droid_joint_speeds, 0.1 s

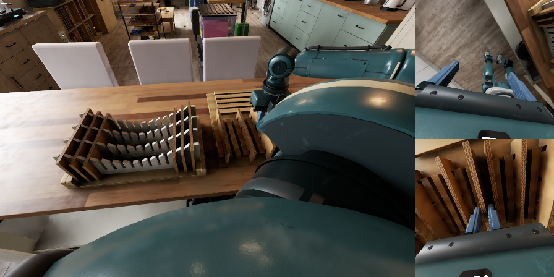R joints 78 114 -89 124 88 -79 50, 238 -487 73, 0 0 -100, -63 -78 0, 17. L joints 125 62 -90 123 121 -106 65, 318 243 295, 0 0 -100, 0 -100 0, 110. Torso joints 456. Base. Head -46 49. Camera 84 -56 466, 46 -47 -75, -72 -70 0

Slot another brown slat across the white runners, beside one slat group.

[-0.01, -0.02, -0.01, -0.02, 0.00, 0.01, -0.01, 1.00, 0.00, 0.00, 0.00, 0.00, 0.00, 0.00, 0.00, 0.00, 0.000, 0.000, 0.000, 0.00, 0.00, 0.00]
